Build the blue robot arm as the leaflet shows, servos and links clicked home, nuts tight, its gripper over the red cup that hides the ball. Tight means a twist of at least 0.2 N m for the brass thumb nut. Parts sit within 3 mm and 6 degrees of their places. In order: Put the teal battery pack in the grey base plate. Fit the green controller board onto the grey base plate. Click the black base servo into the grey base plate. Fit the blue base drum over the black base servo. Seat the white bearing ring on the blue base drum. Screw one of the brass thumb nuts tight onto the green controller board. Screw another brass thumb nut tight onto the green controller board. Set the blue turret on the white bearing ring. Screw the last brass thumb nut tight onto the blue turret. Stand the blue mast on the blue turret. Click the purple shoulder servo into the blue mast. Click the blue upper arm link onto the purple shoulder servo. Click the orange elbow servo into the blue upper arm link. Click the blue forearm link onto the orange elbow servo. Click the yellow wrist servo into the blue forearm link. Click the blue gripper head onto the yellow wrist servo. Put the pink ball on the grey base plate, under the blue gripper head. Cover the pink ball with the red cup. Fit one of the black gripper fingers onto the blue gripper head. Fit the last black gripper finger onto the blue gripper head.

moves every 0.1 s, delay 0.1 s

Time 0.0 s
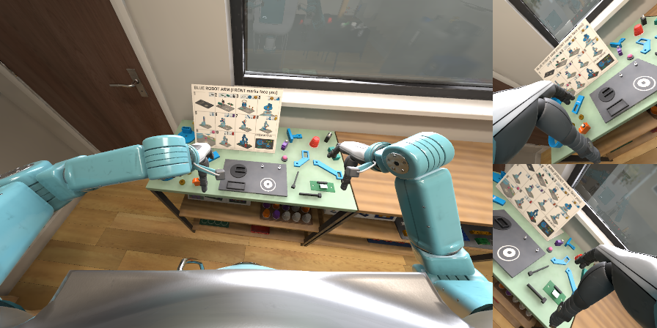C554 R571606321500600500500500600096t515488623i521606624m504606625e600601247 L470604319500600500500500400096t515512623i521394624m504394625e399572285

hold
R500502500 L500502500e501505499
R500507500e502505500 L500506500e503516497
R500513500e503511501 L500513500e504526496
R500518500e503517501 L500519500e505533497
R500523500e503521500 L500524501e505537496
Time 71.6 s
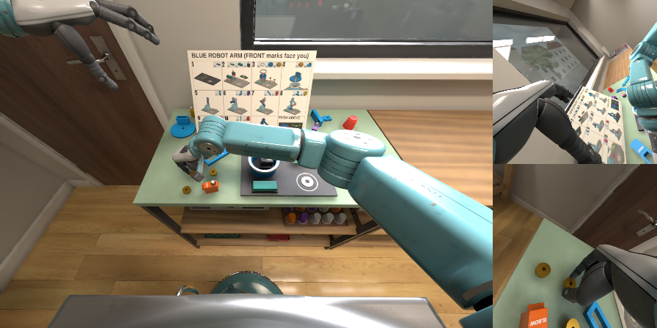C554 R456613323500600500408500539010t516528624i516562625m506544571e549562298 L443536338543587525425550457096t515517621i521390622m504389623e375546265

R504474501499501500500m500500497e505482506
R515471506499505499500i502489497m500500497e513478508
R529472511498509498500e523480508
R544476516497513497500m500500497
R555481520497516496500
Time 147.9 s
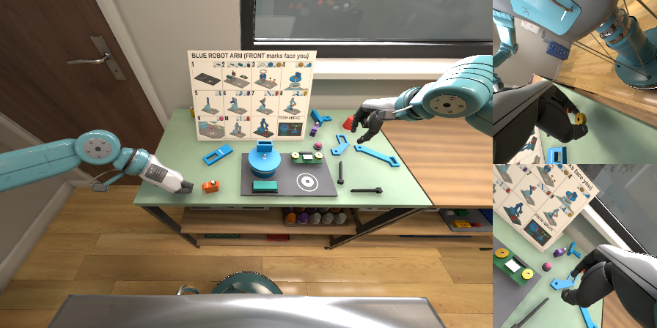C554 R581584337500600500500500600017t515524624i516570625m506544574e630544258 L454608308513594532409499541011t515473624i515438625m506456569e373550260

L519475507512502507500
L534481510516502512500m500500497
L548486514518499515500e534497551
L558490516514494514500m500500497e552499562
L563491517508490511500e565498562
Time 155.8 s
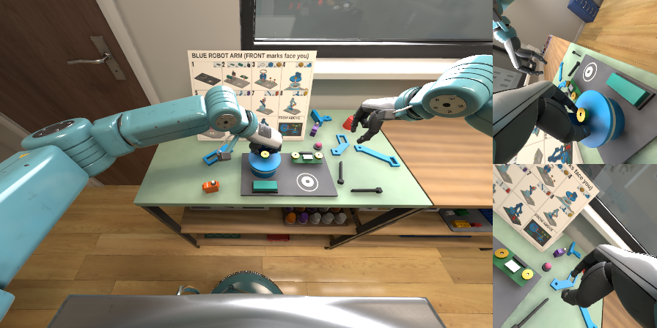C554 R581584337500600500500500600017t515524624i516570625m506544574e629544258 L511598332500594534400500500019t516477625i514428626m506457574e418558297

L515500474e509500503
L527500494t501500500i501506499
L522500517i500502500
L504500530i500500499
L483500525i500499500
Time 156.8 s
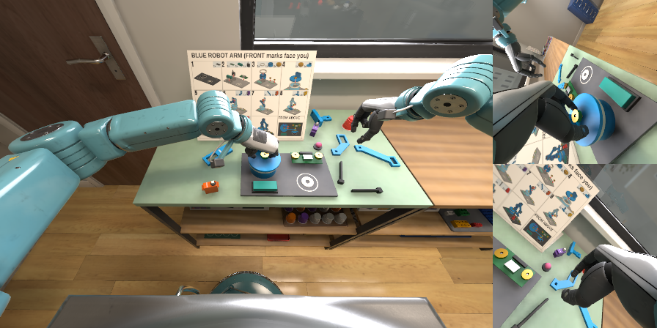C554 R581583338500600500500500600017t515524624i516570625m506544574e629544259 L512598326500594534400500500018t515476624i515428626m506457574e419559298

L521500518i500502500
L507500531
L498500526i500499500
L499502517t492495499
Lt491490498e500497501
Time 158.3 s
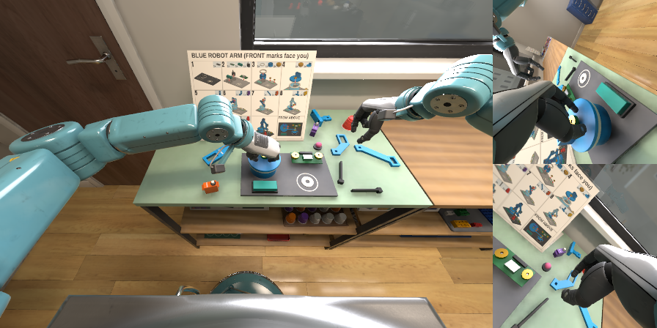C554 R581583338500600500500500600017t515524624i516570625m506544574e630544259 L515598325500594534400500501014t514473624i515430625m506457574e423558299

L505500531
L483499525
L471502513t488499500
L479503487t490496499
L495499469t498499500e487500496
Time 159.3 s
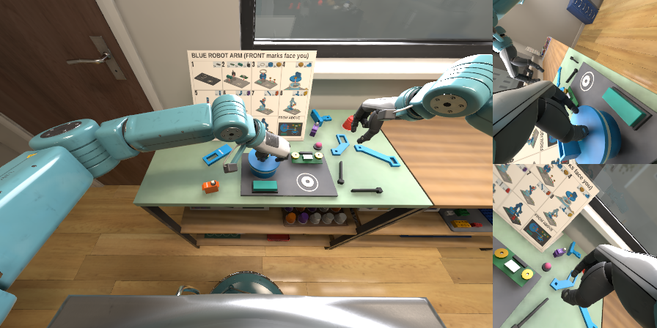C554 R581583338500600500500500600017t515524624i516570625m506544574e629544259 L519598328500594533400500500019t522478625i515431625m506457574e425557300

L486502515501495499500t492496500
L491503505t492493499
L496500503t497497500
L499499504t499499500
hold
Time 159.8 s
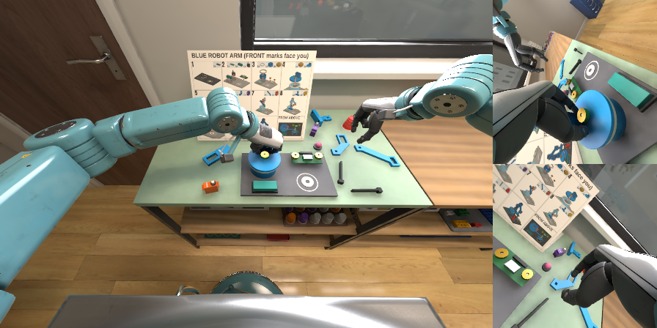C554 R581583338500600500500500600017t515524624i516570625m506544574e629544259 L515598334499594534400500496016t515475625i515431626m506457574e423558299

L499500500
L498500497
L492500497500502500500t499501499
L486500495500504500500
L489499483500504500500
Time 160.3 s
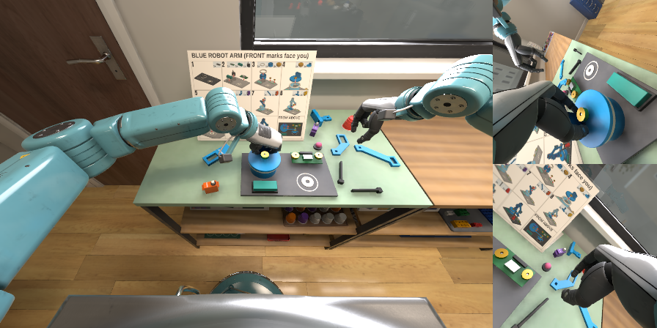C554 R581583338500600500500500600017t515524624i516570625m506544574e629544258 L512598333500594534400500498017t515476624i515431626m506457574e419558298

L499500470
L516501474i501508499e510500503
L527500493i501507499
L521500517t500500501i500502500
L504500531i500499500
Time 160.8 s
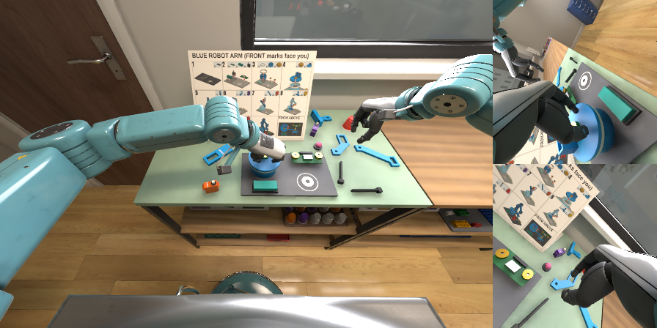C554 R581583338500600500500500600017t515524624i516570625m506544574e629544259 L518598326500594534400500501017t515476624i515432625m506457574e425558299

L483499525t497498500i500499500
L472502511t492494500
L480502485t495495499
L496499469t499499500
L515500474i502508499
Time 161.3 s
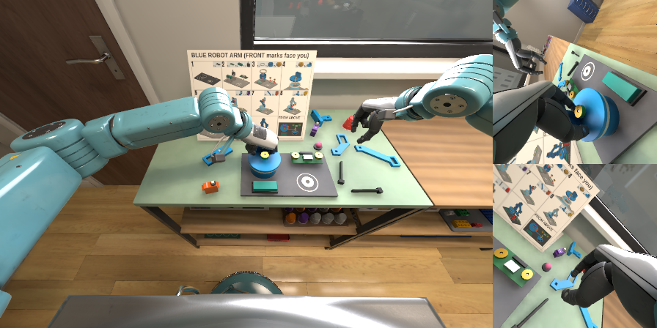C554 R581584337500600500500500600017t515524624i516570625m506544574e629544258 L511598329501594534400501500020t515475624i514423626m506457574e417558297

L527500494i501506499
L521501517i500502500
L504500531i499500500
L483499525
L472502512t492497500e475496495
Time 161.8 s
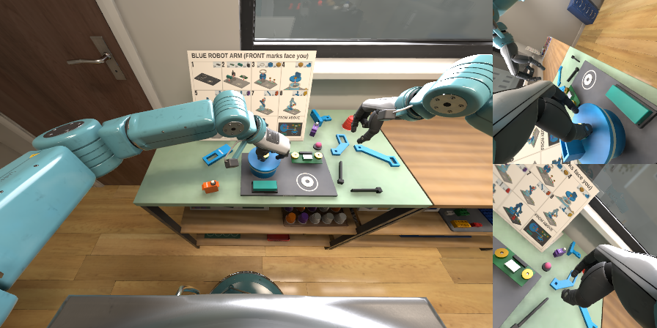C554 R581583338500600500500500600017t515524624i516570625m506544574e630544259 L517598332500594534400500500022t524481625i515431625m506457574e424558300

L480502486t493496499
L495499469t498499499
L515500474i502507499
L527500494i502506499
L521501517i500502500
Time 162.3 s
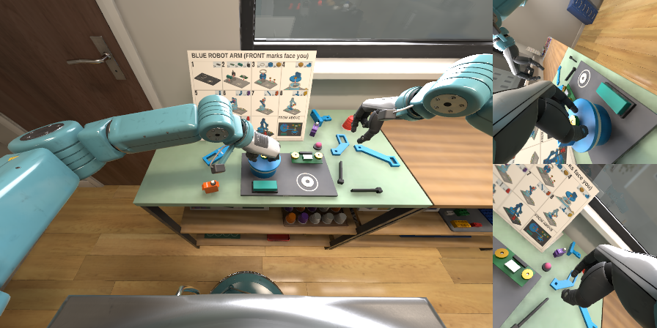C554 R581583338500600500500500600017t515524624i516570625m506544574e630544259 L515598325501594534400500501017t515476624i515430625m506457574e423558299

L506500530500498500500
L491500522501488500500t497499500i499500500
L486503509501478500500t492495500
L493504496501474498500t492493500
L499501492502475497500t497497500
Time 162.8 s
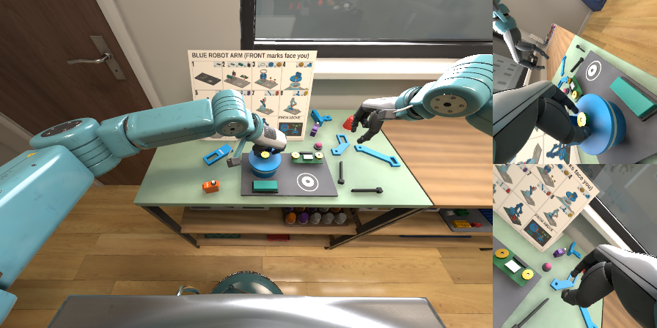C554 R581584337500600500500500600017t515524624i516570625m506544574e629544258 L515599332493594533402500479018t516477624i515431625m506457574e424559298

L501501495501484497500t498499500
Lt501500500
hold
Lt502501500
L500501500500502500500
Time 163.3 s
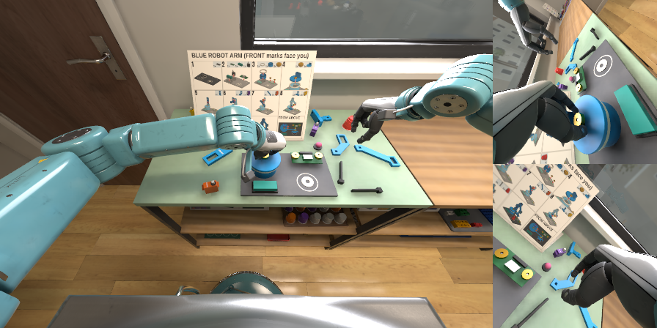C554 R581583338500600500500500600017t515524624i516570625m506544574e629544259 L515599330490594533408503461015t513474624i515431625m506457574e426561298

L499500499500509500500t502501500
L498500499500516500500
L498500500500513500500t502501500
Lt502502500
hold
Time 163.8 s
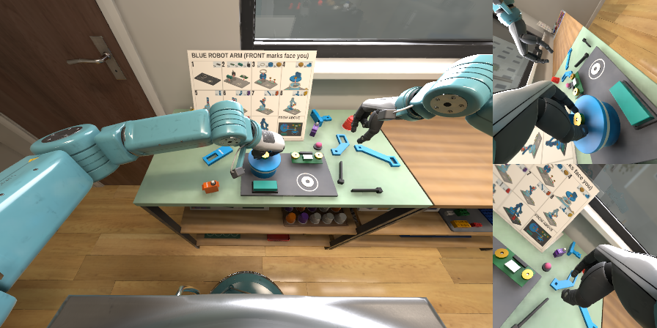C554 R581583338500600500500500600017t515524624i516570625m506544574e630544258 L515599330495594534403503477016t515475624i515431625m506457574e423560298

L500500501500500499500
hold
hold
Lt500499500i501502500
Lt499496500i500504500
Li500504500
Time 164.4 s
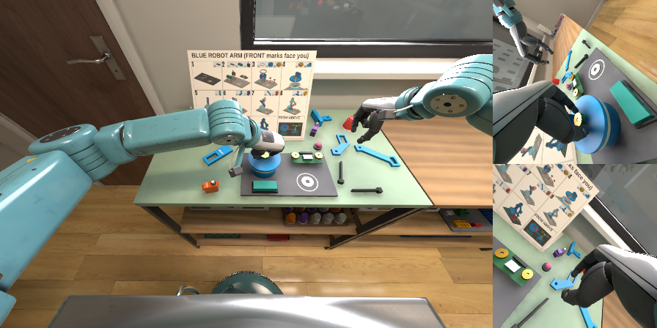C554 R581583338500600500500500600017t515524624i516570625m506544574e629544258 L515599330496594534403504477016t516476624i515432625m506457574e422560298

Li500504500
Lt500497500i500505500
Lt500497500
Lt501495499i501506498m500500499
Lt502481494i503519493m500500497
Lt504469487i506530486
Lt504467485i506532484m500500497
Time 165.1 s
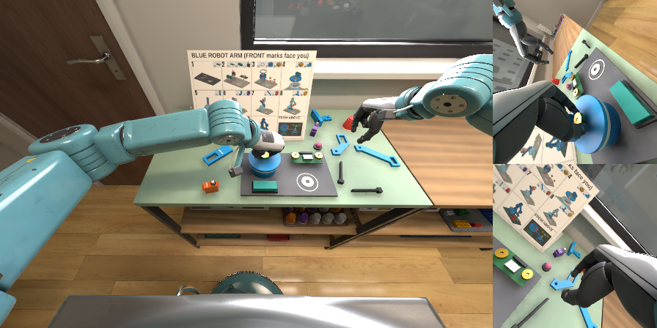C554 R581583337500600500500500600017t515524624i516570625m506544574e629544258 L515599330496594534403504477008t515470624i515438625m507457572e422560298

Lt504467486i507533484m500500497
Lm500500497
Lm500500497
Lm500500497
hold
L500500499500501500500t504467485m500500497e499496501
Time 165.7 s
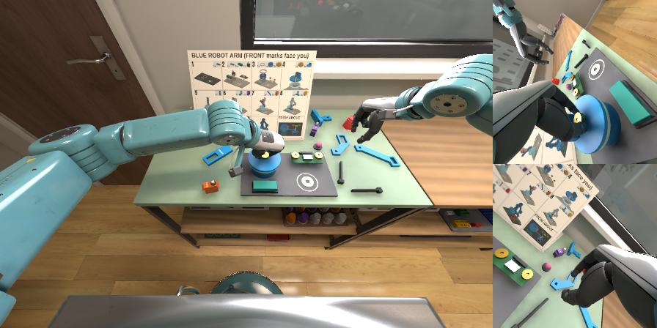C554 R581583337500600500500500600017t515524624i516570625m506544574e629544258 L515599330496594534403504477008t515470624i515438625m507456567e422560298

L499501500500507501500
L499501500500513501500
L499500500500516500500m500499498
L499500500500517500500
L499501501500517500500
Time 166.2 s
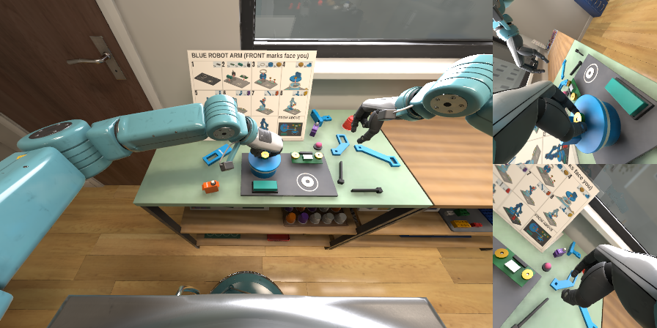C554 R581583337500600500500500600017t515524624i516570625m506544574e630544258 L514599330502594534400503499008t515470624i515438625m507456563e420557298

L499500501500517500500
L499500501500516500500
L499501501500516500500
L499500501500517500500
L500500501500517500500
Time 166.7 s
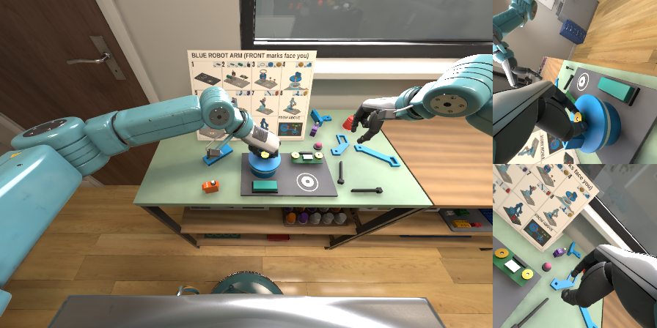C554 R581583338500600500500500600017t515524624i516570625m506544574e629544259 L514599330513594532404503529008t516469624i515437625m507455563e420557298

L500501501500517500500
L500501501500516500500
L500501501500516500500
L500500501500516500500
L501500501500511500500
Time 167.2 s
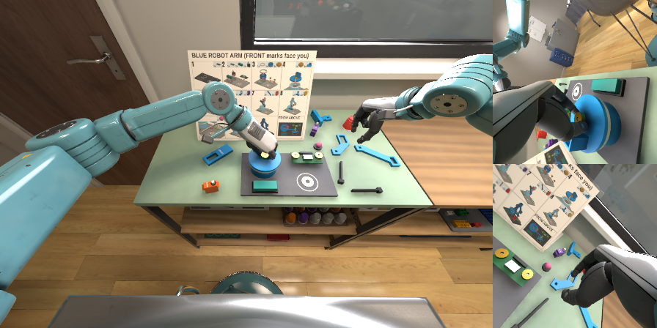C554 R581583338500600500500500600017t515524624i516570625m506544574e630544259 L514599330522594527417503556008t517469624i515438625m507455563e424558299

hold
Lt501468486
hold
Lt500475491i505526489
Lt500491498i502509498
Lt500501500i500499500
Lt500501500i500499500
L501501501500499500500t500501500i500498500
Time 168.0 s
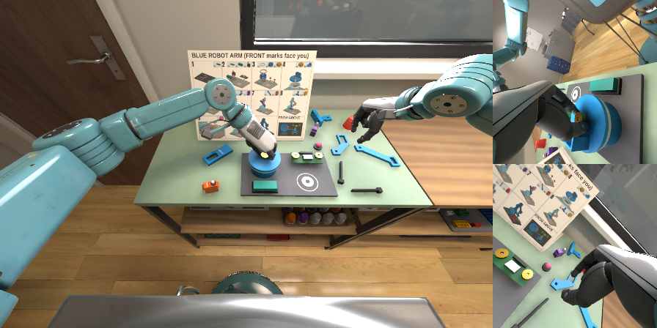C554 R581583338500600500500500600017t515524624i516570625m506544574e630544259 L514599331523594526419504559011t517472624i515436625m507455563e425558299

L500501500500496500500t500501500i500498500e496496500
L500501499500492500500t499504500i500496500m500500502
L500501499500490500500t498504500m500501506
L500501499500491500500t498504500m500502507
L499501499500495500500t498503500i500499500m499501507
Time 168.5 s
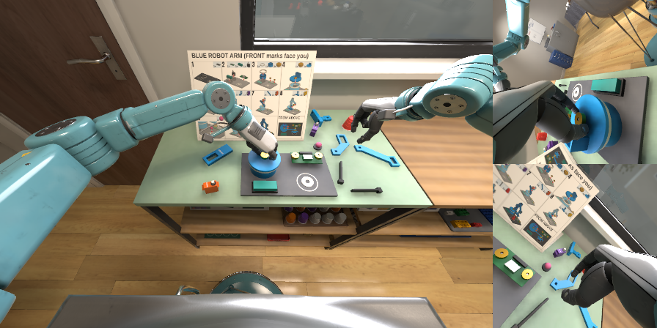C554 R581584338500600500500500600017t515524624i516570625m506544574e629544259 L514599330520594528413503549016t516475624i515432625m507456567e422557299

Lm499500505
Lm500500502
Lt500501501m500499502
hold
Lt500500501
L501500501500493501500
